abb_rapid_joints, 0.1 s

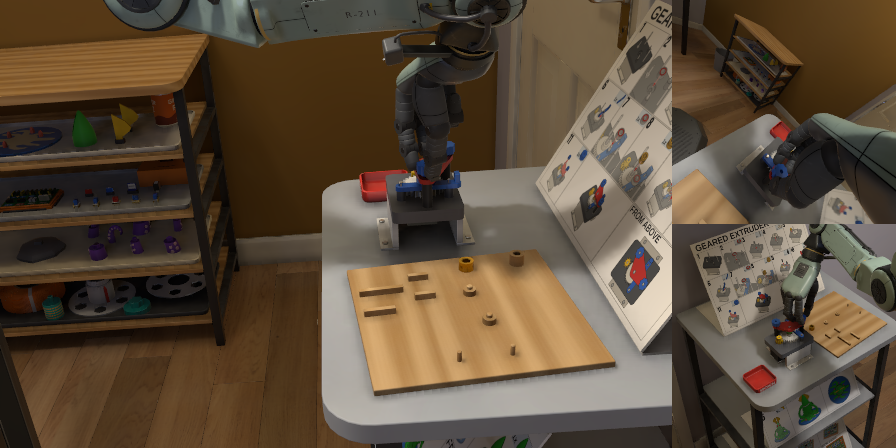R joints 28 20 73 35 -109 -110, 522 -121 125, 1 0 -100, 2 100 0, 18, tips 22 36 149, 32 74 150, 7 72 150, -13 51 67. Torso joints 825. Camera 193 -927 483, 22 86 -45, 96 -28 -7
MoveAbsJ [28.2,20.3,73.2,34.8,-108.6,-110.3], vmax, fine, tool0;
g_MoveTo 17.6;
Set_thumb [21.7,36.4,148.5];
Set_index [32.2,73.6,150.5];
Set_middle [6.8,72.5,149.8];
Set_ring [-13.4,51.3,67.4];
Set_torso [824.8];

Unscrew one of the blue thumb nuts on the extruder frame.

MoveAbsJ [28.8,19.0,75.2,35.5,-107.2,-106.2], vmax, fine, tool0;
g_MoveTo 17.2;
Set_thumb [20.7,36.4,147.6];
Set_index [31.7,72.9,149.9];
Set_middle [6.8,73.5,148.8];
Set_ring [-13.3,50.5,67.9];
